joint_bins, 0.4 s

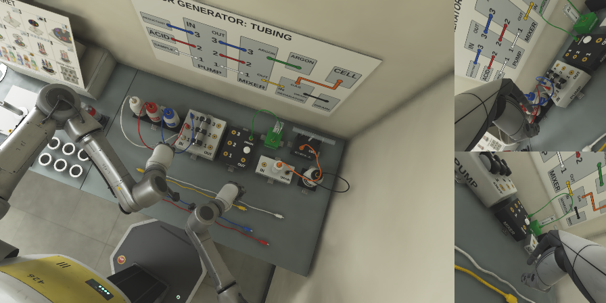R joints 13 31 -60 101 -27 -78 61, 523 -207 69, 17 -42 -89, 99 8 15, 9, tips 16 33 134, 17 69 136, 7 47 80, -11 43 71. L joints 66 30 -101 125 31 -116 112, 490 93 224, 0 43 -90, -99 -13 -6, 14, tips 15 -30 134, 17 -72 135, 7 -47 80, -11 -44 71. Torso joints 922. Base. Camera 415 -222 1231, 20 12 -97, 51 -86 0

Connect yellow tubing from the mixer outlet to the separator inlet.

130 129 114 122 115 115 112 22 128 128 128 128 128 128 128 128 128 128 128 128 168 106 60 140 182 130 174 34 128 128 128 128 128 128 128 128 128 128 128 128 128 128 128 128
